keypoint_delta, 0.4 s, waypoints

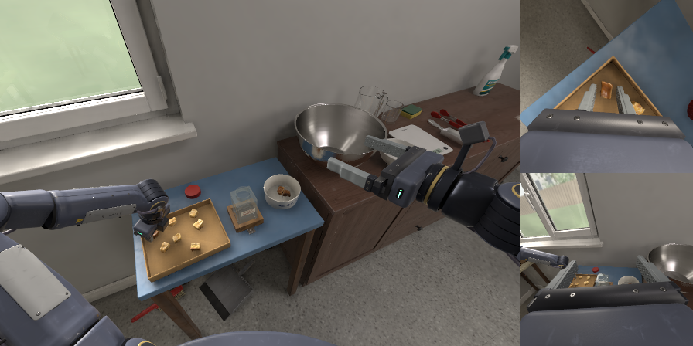R 174 280 333, -64 16 75, 76 8 64, 110. L -347 685 409, -29 95 9, 32 0 95, 36. Base. Camera 707, 0 71 71, 100 0 0

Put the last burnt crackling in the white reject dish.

R500500500500500500500500500 L500501500491500478507500524 B500500500
